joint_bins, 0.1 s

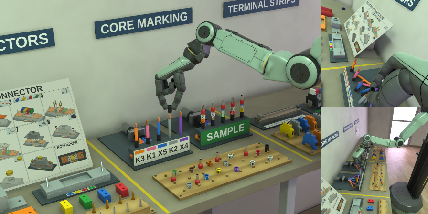R joints -8 33 72 23 -75 -25, 738 192 172, -8 11 -99, 81 58 0, 1, tips 19 41 148, 22 69 150, 8 53 76, -13 51 67. Torso joints 761. Base. Camera -477 1261 804, 71 -60 -37, -65 -76 -3

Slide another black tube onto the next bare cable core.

128 128 126 128 130 127 0 128 128 128 128 128 128 128 128 128 128 128 128 128 128 128 128
